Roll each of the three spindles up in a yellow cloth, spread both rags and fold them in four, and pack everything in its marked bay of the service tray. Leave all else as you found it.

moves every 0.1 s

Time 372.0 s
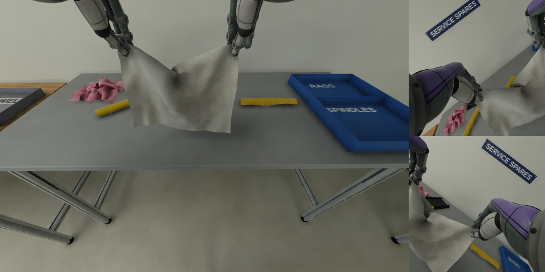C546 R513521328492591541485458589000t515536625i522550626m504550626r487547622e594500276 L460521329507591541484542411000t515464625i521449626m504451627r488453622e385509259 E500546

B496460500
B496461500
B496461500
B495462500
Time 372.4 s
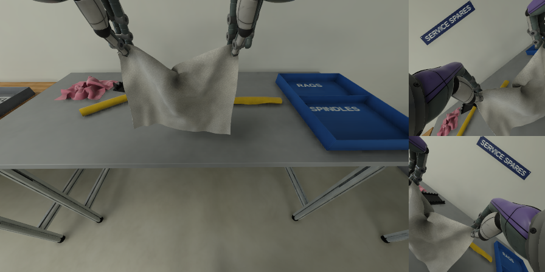C546 R513521328493591541485458589000t515536625i522550626m504550626r487547622e592500276 L460521329507591541484542411000t515464625i521449626m504451627r488453622e383509259 E500546

B496464500
B496466500
B496466500
B496467499
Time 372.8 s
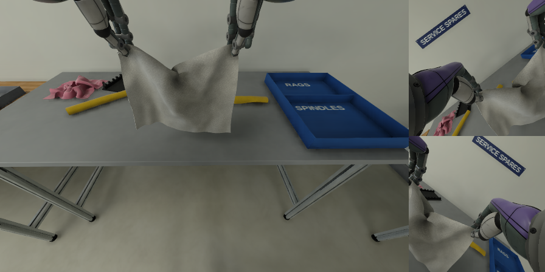C546 R513521328493591541485458590000t515536625i522550626m504550626r487547622e593500276 L460521329507591541484542411000t515464625i521449626m504451627r488453622e384509259 E500546

B497469499
B497469500
B497471500
B497473500
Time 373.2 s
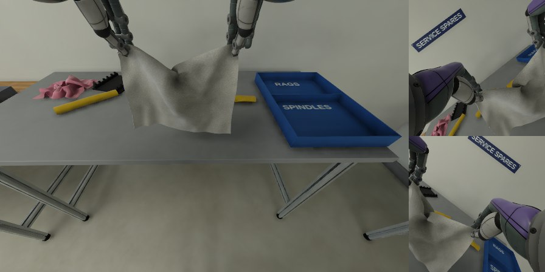C546 R513521328492591541485458589000t515536625i522550626m504550626r487547622e594500275 L460521329507591541484542411000t515464625i521449626m504451627r488453622e385509259 E500546

B497475500
B497477500
B497478500
B498479500
